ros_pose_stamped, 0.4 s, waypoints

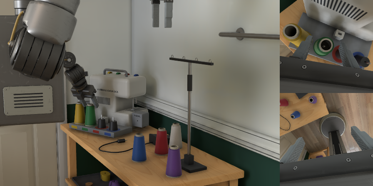R 456 27 539, 0 0 -100, 0 -100 0, 110. L 347 803 138, 40 43 -81, 73 -69 0, 63. Base. Camera 39 -1218 544, 26 95 -17, 96 -27 0
right_pose: {position: {x: 0.4562, y: 0.0269, z: 0.5392}, orientation: {x: 1.000, y: 0.000, z: 0.000, w: 0.000}}
right_gripper: {position: 0.1100}
left_pose: {position: {x: 0.3467, y: 0.8034, z: 0.1376}, orientation: {x: -0.874, y: -0.376, z: -0.284, w: 0.121}}
left_gripper: {position: 0.0633}
base: {forward: 0.0000, left: 0.0000, turn_left: 0.000}

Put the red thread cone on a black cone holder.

right_pose: {position: {x: 0.4561, y: 0.0265, z: 0.5393}, orientation: {x: 1.000, y: 0.000, z: 0.000, w: 0.000}}
left_pose: {position: {x: 0.3742, y: 0.7528, z: 0.1872}, orientation: {x: -0.894, y: -0.322, z: -0.296, w: 0.092}}
